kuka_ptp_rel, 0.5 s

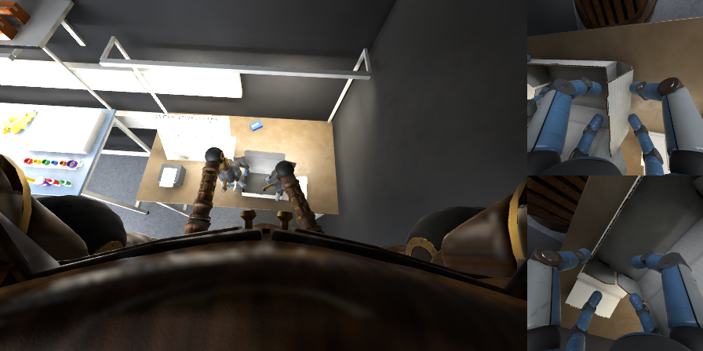R joints -1 -12 -20 98 -7 -83 36, 430 -85 77, 8 -3 -100, 96 -25 8, 107, tips 0 -70 179, 52 0 178, -2 56 176, -51 0 178. L joints -15 -9 10 97 17 -87 -46, 456 153 91, -1 -26 -96, -65 74 -19, 76, tips 0 48 179, 47 0 179, 0 -47 179, -49 2 179. Torso joints 693. Base. Head 2 69. Camera 86 4 1111, 36 1 -93, 3 -100 0

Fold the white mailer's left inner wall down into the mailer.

R: GRIP(104.0)
R: SET_thumb({thumb_x 0.0, thumb_y -0.1, thumb_z -0.9})
R: SET_index({index_x 0.6, index_y 0.0, index_z 1.1})
R: SET_middle({middle_x -0.5, middle_y -1.2, middle_z -0.2})
R: SET_ring({ring_x 1.2, ring_y 0.0, ring_z 0.1})
L: PTP_REL {A1 4.33, A2 0.65, A3 6.08, A4 5.28, A5 4.18, A6 -9.33, A7 -7.55}
L: GRIP(75.1)
L: SET_thumb({thumb_x 0.0, thumb_y 0.5, thumb_z -0.6})
L: SET_ring({ring_x 1.3, ring_y -1.3, ring_z -0.6})
